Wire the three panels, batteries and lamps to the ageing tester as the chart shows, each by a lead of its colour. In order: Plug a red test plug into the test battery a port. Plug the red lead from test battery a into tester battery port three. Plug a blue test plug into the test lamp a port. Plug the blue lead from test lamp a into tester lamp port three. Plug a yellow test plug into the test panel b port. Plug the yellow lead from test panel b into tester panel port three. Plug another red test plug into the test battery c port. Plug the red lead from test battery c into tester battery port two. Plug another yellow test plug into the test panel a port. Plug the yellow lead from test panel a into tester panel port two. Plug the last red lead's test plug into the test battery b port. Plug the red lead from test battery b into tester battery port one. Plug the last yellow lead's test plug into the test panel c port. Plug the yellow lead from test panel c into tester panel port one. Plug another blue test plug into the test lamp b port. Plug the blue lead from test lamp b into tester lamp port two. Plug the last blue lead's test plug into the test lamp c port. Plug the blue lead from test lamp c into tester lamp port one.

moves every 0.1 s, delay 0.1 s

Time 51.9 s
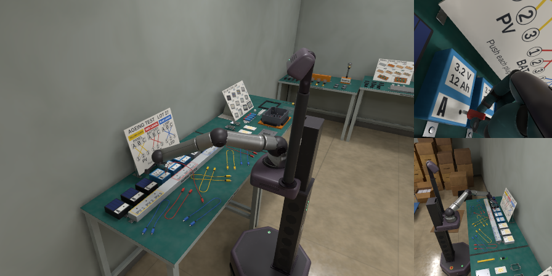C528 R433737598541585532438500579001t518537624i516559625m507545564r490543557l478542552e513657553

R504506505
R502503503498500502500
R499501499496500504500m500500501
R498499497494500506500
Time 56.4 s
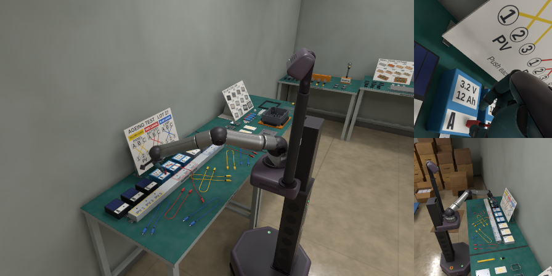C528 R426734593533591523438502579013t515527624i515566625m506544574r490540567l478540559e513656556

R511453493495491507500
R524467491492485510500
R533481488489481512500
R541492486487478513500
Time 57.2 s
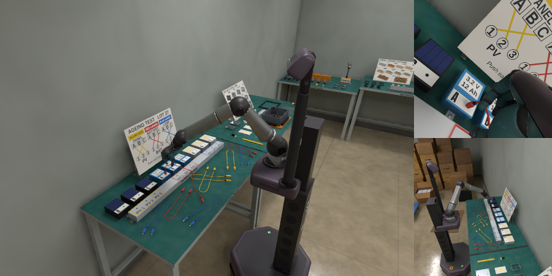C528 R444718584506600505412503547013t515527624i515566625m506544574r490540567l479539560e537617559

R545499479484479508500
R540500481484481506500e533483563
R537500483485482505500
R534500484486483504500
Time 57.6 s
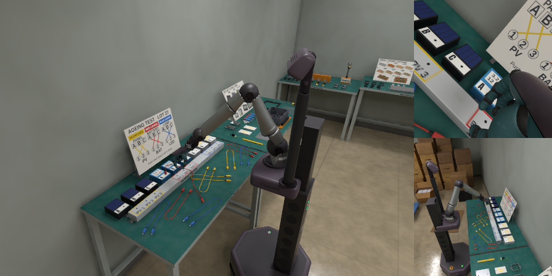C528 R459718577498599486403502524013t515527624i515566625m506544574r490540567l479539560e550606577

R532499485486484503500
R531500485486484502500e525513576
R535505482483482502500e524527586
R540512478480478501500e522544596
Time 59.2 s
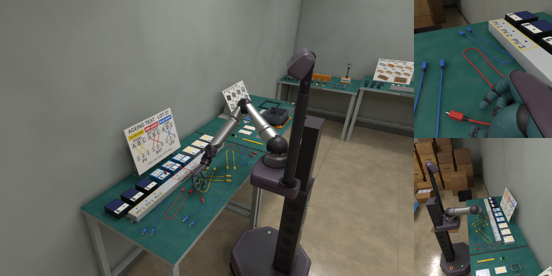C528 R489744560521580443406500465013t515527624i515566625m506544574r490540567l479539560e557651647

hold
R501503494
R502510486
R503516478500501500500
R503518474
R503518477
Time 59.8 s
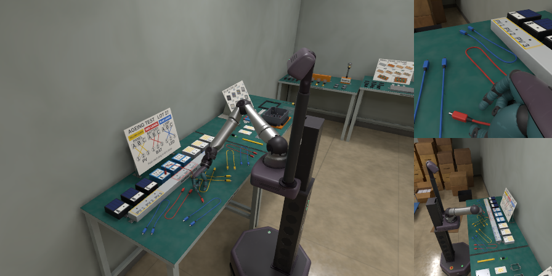C528 R489746557521580443406500465013t515527624i515566625m506544574r490540567l479539560e554653646

R503517482
R503515489
R503512494i500498500
R502509498t500503500i500496500
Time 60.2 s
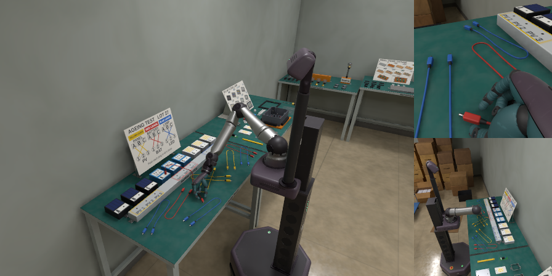C528 R490752551521580443406500466013t515527624i515566625m506544574r490540567l479539560e549658645

R502506499i500496500
Ri500496500
Rt499503500i500495500
Rt499504500i500495500
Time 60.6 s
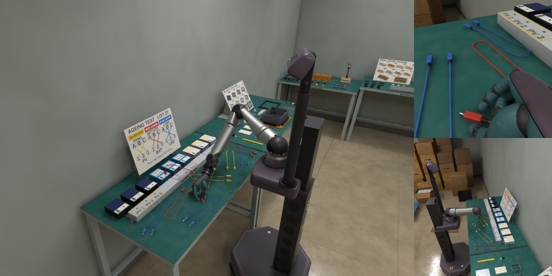C528 R490754550520580443406499466011t516528624i516564626m506544574r490540567l479539560e548660645

Ri500494500
Rt498504500i500493499
Rt498504500i500492499
R504503499t499504500i501491499
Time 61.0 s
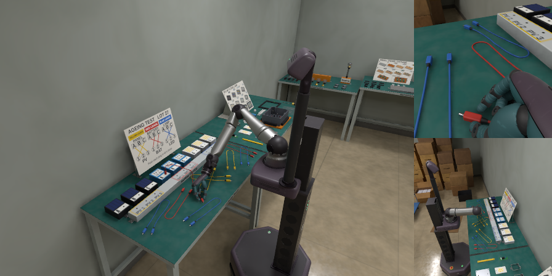C528 R490753550519580443406499467006t516532624i516562627m506544574r490540567l479539560e548660645

R504499499t499504500
R504493499t499505500i501490499
R502486499t499501499i500494498r500500499
R501479499t500509497i501489496m500500498r500500498l500501498
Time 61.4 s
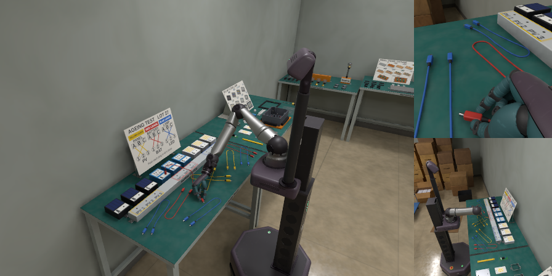C528 R490753550520580443406500466002t516534625i516558627m506544574r490540567l479539560e548659645

R501475499t502512495i502488495m500500497r500500497l501500497
R501479500t501510497i501493497m500500497r500500497
Rm500500497r500500497l501500497
Rt501508498m500500497r500500497
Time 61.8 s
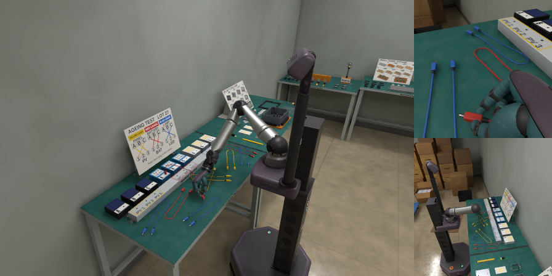C528 R490746550520580443406500466001t515534624i516556626m506544572r490540564l479539557e550652643

R501498500i501492498m500500497r500500497l500500498
Rm500500497r500500497l500500498
hold
R501497500m500500497r500501498l500501498
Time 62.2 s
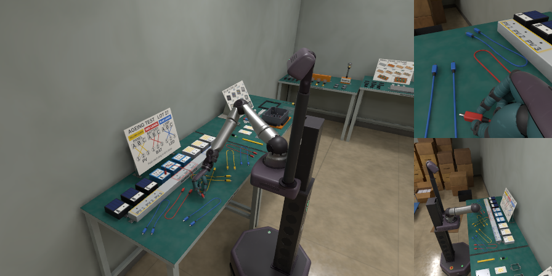C528 R490745550520580443406500466001t515534624i516557626m506544569r490540561l479539555e550651643

R501489501501499500500
R500478505503497501500
R497461513509491503500m500500499r499501499l500501499
R494448524514484506500
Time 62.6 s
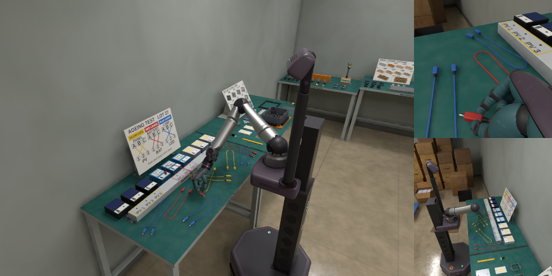C528 R490742550521580444406500465001t515534624i516557626m506544566r491541559l479540553e551648642

R490442537519478509500r499501499
R489447547521475511500t502510497i502490496m500501499r500501499
R488462555521474513500t502512497i502488496m500501498r500501498l500501499
R487477560521474514500t502514496i502487496
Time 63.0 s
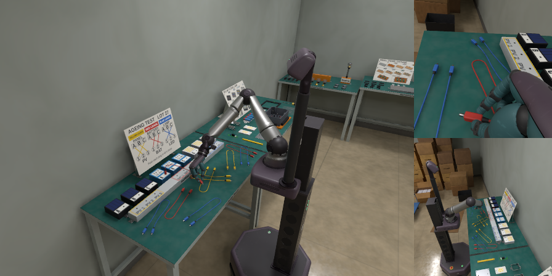C528 R487726561522591464416499446001t515534624i516556626m506544565r490542558l479541552e559630636

R487489561519474516500t502515495i502486495r500501499
R487495562518473518500t501512496i502488496m500500499
R488498562517473519500t501507498i501492497
R489499563516473520500m500499500
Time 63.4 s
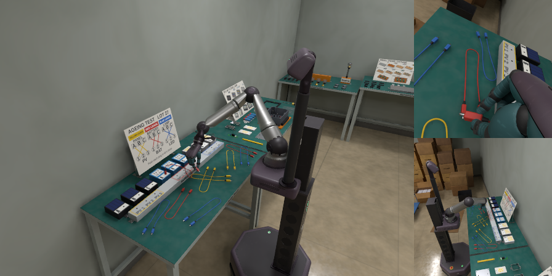C528 R481720579513598487432499426001t516535624i516557626m506545563r490543556l478542551e564630638

R489500563514474522500m500499501l500500501
R489500563512474523500r500500501
R489501562511474524500
R489503559509474524500
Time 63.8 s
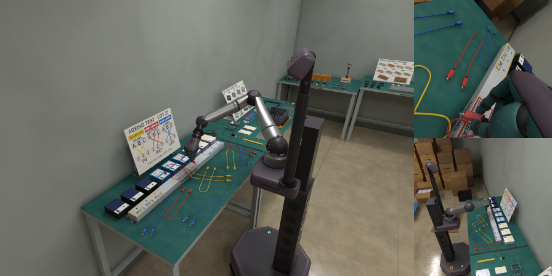C528 R475720600489599504458499409001t516534624i516557626m506544564r490543556l478542551e570639646

R491509551507475523500
R494517540505479520500
R497527525503485514500
R499533513502492508500
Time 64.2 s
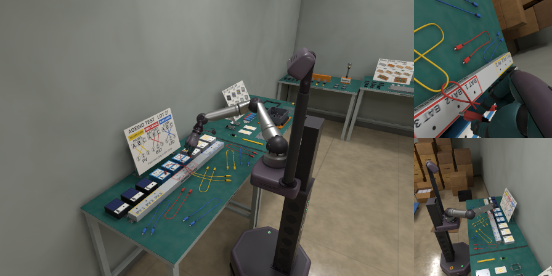C528 R469723620459591504489499401001t516534624i516557626m506544564r490543557l478542552e575654655

R500531504
R500523501
R501513499
hold
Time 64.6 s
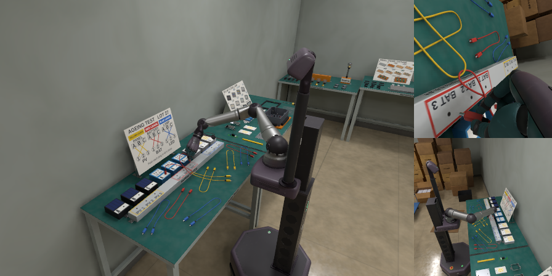C528 R468732623453588502496500400001t516534624i516557626m506544564r490543557l478542552e575663658

hold
hold
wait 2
R500504500
R500509501
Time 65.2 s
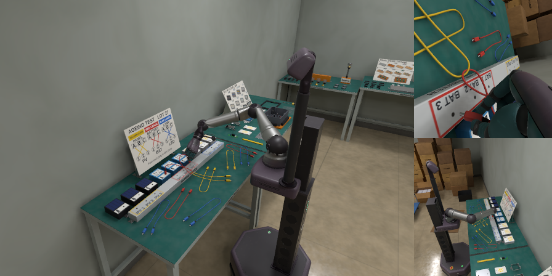C528 R468734623453588502496500400001t516534624i516557626m506544564r490543557l478542552e575664658

R499511500
R498510499i501493498m500500501r500499500l501499501
R497507498
R496506498
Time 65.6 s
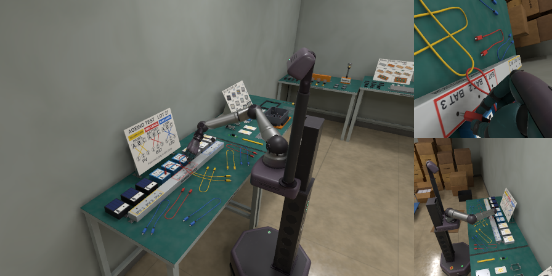C528 R468737624453588502496500400001t516534624i516557626m506544564r490543557l478542552e575666658

R499503499499500499500m500500501
R503501500498500497500
R507499501497500495500
R508498501496499494500
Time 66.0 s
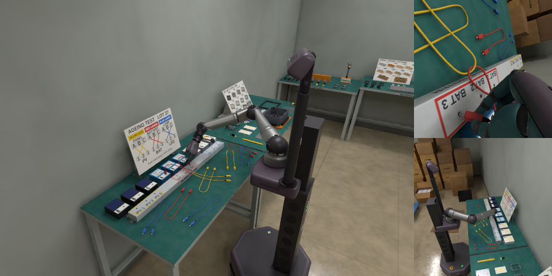C528 R467738623454589501496499400001t515535624i516557626m506544565r490542558l479541553e573667658

R508498501496499493500t501509497i501491497
R508499501497500494500t502510497i502490497m500500499l500500499
R506500501498500496500t502508497i502491497m500500498r500501499
Rt502507498i501493498m500500499
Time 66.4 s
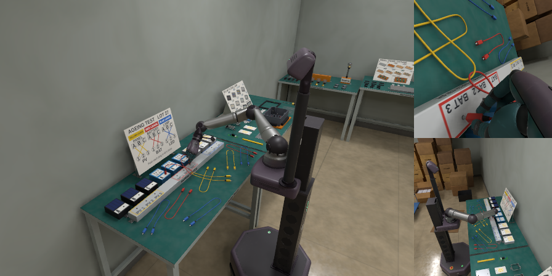C528 R469738624459591498497496400001t515535624i516557626m506544565r490542558l479541553e572666657

Rt500506498i501490497
R501500500500500499500m500500501r500500501l500500501
Rt501508498i502488496
Rt501510498i502487496m500500499r499500500l500501500
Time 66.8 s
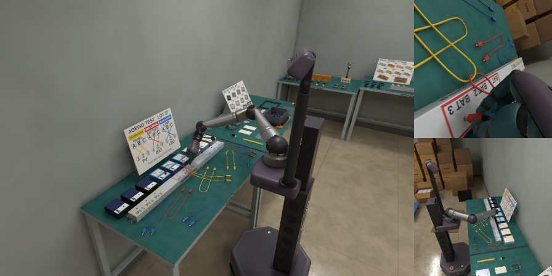C528 R471738624462592496497495400001t515534624i516557626m506544564r490543557l478541552e572666657

Rt501511497i502486495r500500499
Rt502513496i503485495m500501498l500501499
Rt502515495i503484494r500500499
R501500499t503523491i505476489m500500501l501500500
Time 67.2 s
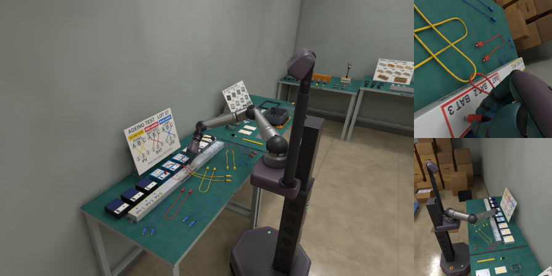C528 R471738624462593497496495400001t514534625i516556626m506544564r490543557l478542552e572666657

Rt504532486i506467483m500500501
Rt504532485i506467482
R501500499t504529487i506470484m500500499l500500499
R501501499t505533485i507467482
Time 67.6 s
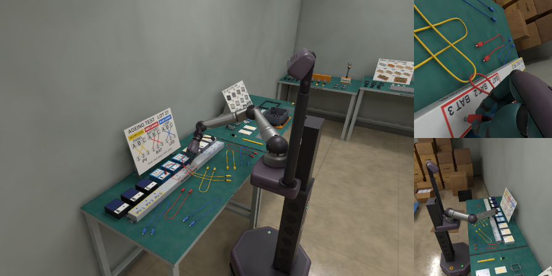C528 R471738624462593497496495400000t514535624i516555626m506545564r490543557l478542552e572666657

R500503500
R500505501
R500508501i507466482r500501499
R501509501
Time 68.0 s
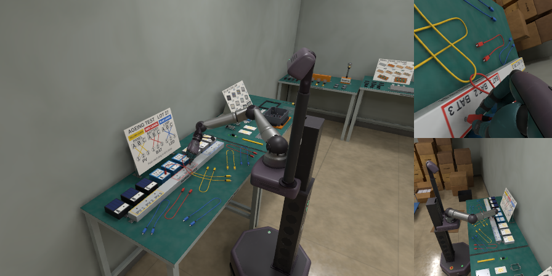C528 R470739624462592497496495400000t514535624i516555626m507545563r490543556l478542551e572666657

R501510501
R501511502
R500511502
R500510502
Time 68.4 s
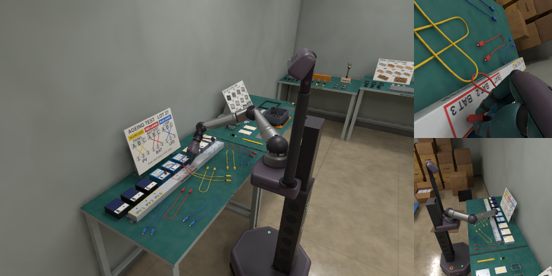C528 R471740624462592496496495400000t512536624i516555626m507545563r490543556l478542551e572667657

hold
hold
R500502500
R500497499
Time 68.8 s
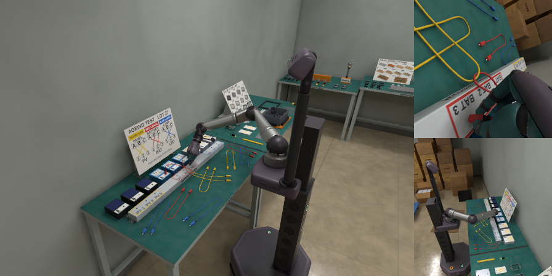C528 R471741624462592496497494400000t512536624i516556626m507545563r490543556l478542551e572668657

R500496498
R500496499
Rt505524491i505475488m500500502r500499502l500499501
Rt502507497i501495496m500500504r500498505l501498505
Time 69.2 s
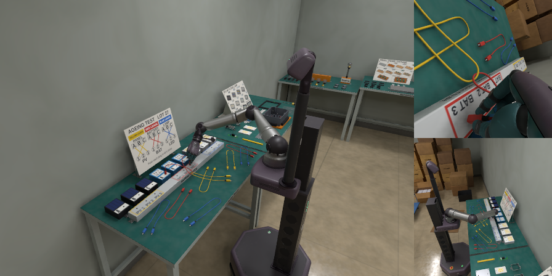C528 R471740624462593496496495400000t513535624i516555626m507545563r490543556l478542551e572667657

Rt502494500i499509499m500497508r500496507l501499506
Rt501493500i499511499m500499509r500498508l501498507
Rt501492500i499511500r500499507
R502499499t500496500i499506500r500501504
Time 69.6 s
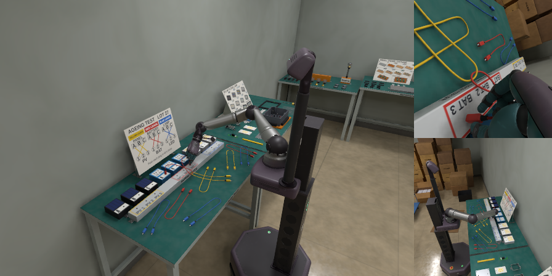C528 R470740624462593497496495400006t515531624i516561625m507543571r490540563l479540557e572667657

R505497498t500499500i500501500l500500501
R510492498
R517484498t500501500
R522476498
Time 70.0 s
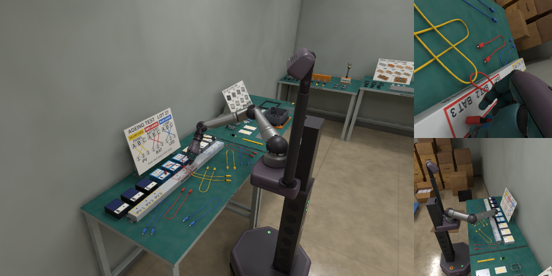C528 R472738623462593497496495400013t515527624i515567625m507544574r490540567l479539559e573666657

R522464498
R519455498
R516453500499505497500e519471494
R518459503499510493500e518470492
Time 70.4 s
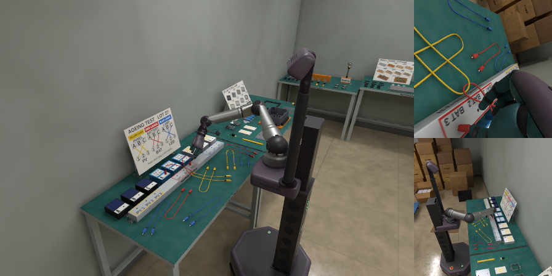C528 R479726623462592497496495400012t515528624i515566625m507544574r490541567l479539559e580659657

R528473510498519486500
R540485515496527481500
R554494521493533478500
R564498525491535478500
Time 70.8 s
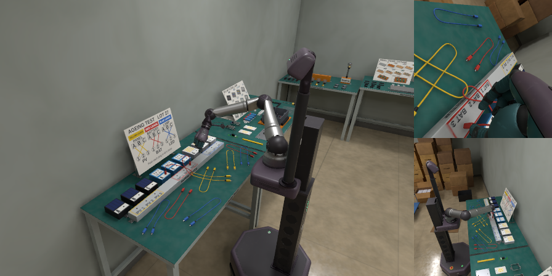C528 R489718628477597502473495404012t515528624i515566625m507544574r490541567l479539559e588648655

R570499527489535478500
R572500529487535479500
R573500528484535481500
R574501529482535482500
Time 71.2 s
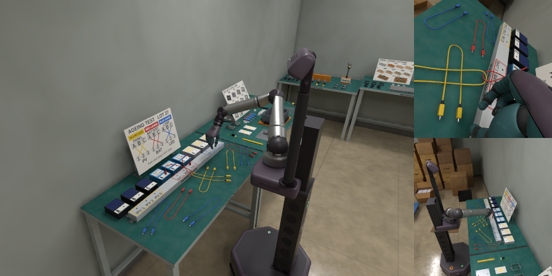C528 R512718638502600495437497423012t515528624i515566625m507544574r490541567l479539559e604637649

R575501528480535484500
R575504528479535486500
R575511527478535488500
R573521526477534491500
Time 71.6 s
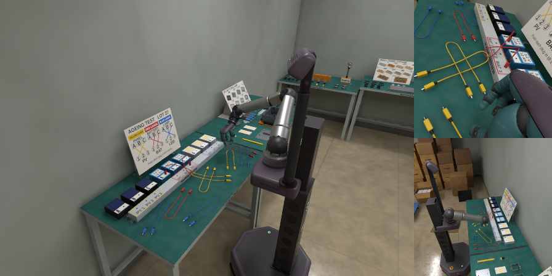C528 R536719648513594470411498455012t515528624i515566625m507544574r490541567l479539559e620633642

R564536522478532493500e541527494
R552547518480529496500
R534553511485521497500
R519551506491513499500
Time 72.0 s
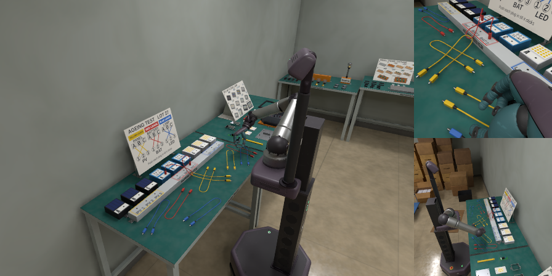C528 R554728655507584447401499486012t515528624i515566625m507544574r490541567l479539559e634640640

R507541501
R502529499
R500516499
hold
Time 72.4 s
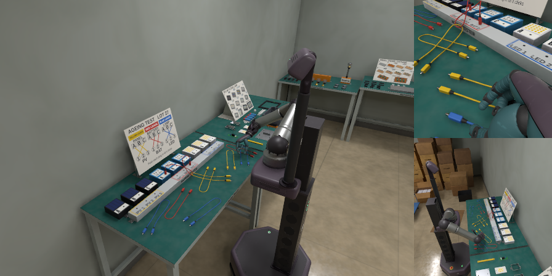C528 R559743656501579439400499498012t515528624i515566625m507544574r490541567l479539559e637650644

R500502499
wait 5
R499500498
hold
hold
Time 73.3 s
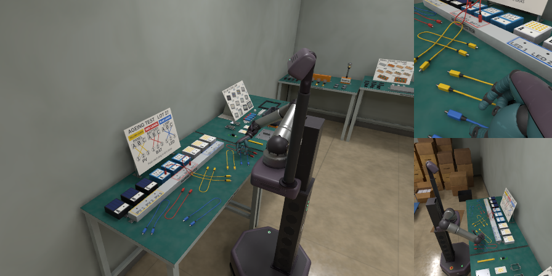C528 R559744656501580440400499497012t515528624i515566625m507544574r490541567l479539559e637651644

hold
R500499499
hold
R500500498
R498505491500502500500
R497511482500504499500
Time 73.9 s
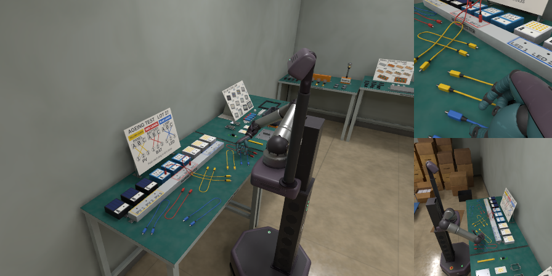C528 R558744656501580440400499497012t515528624i515566625m507544574r490541567l479539559e637651644

R495516475500505499500
R495518473500505499500
R496518477
R498516483
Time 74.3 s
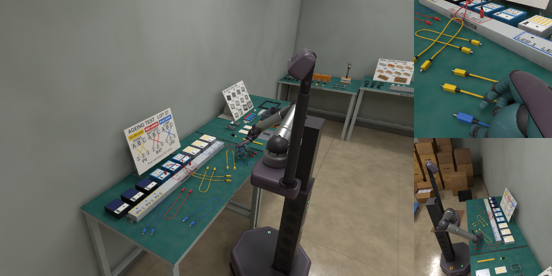C528 R557749649499580439400500502012t515528624i515566625m507544574r490541567l479539559e639652643

R499513489501501500500
R500511494t500504500i500497500
R500508496
R500506498t500504500i500497500
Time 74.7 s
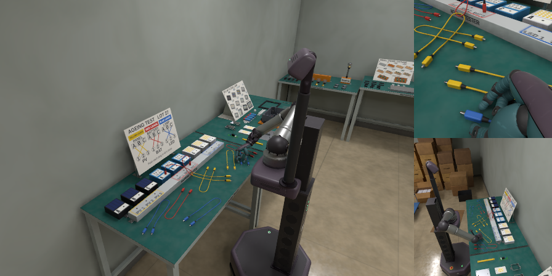C528 R557754645498580440400500504010t516529624i515565625m507544574r490541567l479539559e640654644

Rt499504500i500496500
R500505498500500500500t498505500
Rt498505500i500496500
Rt498506499i500495500
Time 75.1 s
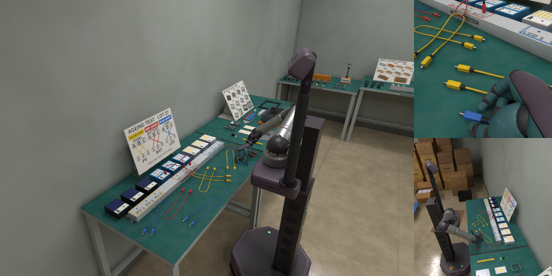C528 R557754645497580440400500504007t517531625i516564625m507544574r490541567l479539559e640654644

Rt498507499
Rt498507499i500494500
R502502497i500493500
R502497497t499500500i500497499
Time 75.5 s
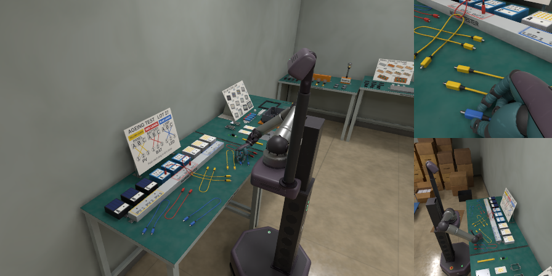C528 R556753646497580440400499504001t517537625i516562626m507544574r490541567l479539559e640655644

R502491497t500505498i501492497r500500498l500500499
R501485497t501512495i502486494m500500497r500500497l501500497
R500478499i502489496
R500476499t500508497i500494498m500500497r500500497l501501497
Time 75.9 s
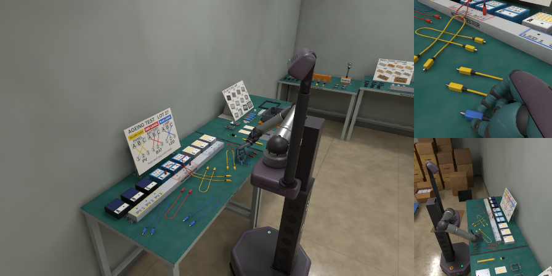C528 R557751645498580440400500504000t516536624i516559625m507544573r490541565l479539558e640653643

R500481500t500507498m500500497r500500497l500500498
R500489499i501494498m500500497r500500497l500500498
Rm500500497r500500497l500500498
hold
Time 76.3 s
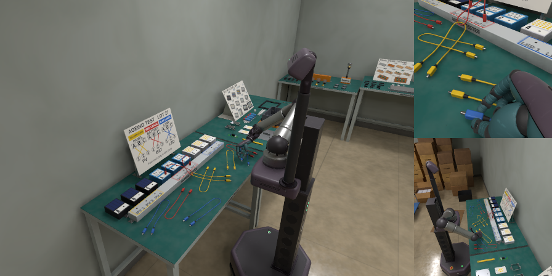C528 R557745645498580440400500504000t516537624i516559625m507544569r490540561l479539555e640648640

Rt501507498m500500497r500501498l500501498
hold
R500496500t501511497i501490497m500500497r500501498l500501499
R500490501t502514495i502487495m500501498l500501499
R501478504m500501498r499501498l500501499
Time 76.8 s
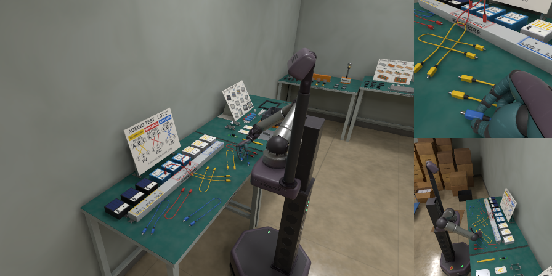C528 R557745645498580440400500504000t516537624i516560625m507544565r490541559l479541553e640648640

R502463507l500501499
R502447510502501499500
R503434513505503498500e498455468
R503425513508506496500m500500499r500501499e496447458
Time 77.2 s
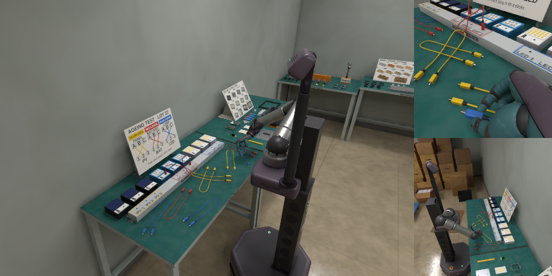C528 R557735647498580440400500504000t516538624i516560625m507545563r490542557l478542552e640641636

R504421513511508495500t501516494i502483494
R504420513513509494500t502519493i503480493
R503420513514509493500t502522491i504478491e473440440
R503421513514510492500t503525489i505475489e453437435
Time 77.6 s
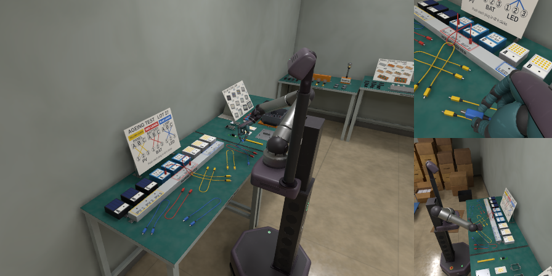C528 R558710653497587450401504512000t516538624i516559625m507545563r490543556l478542551e639622621

R502421513514510492500t503527487i505473487e433437432
R502421513514510492500t504529486i506471486e419444431
R502420514514510492500e415458436
R502419515514509493500t503528486e422472445
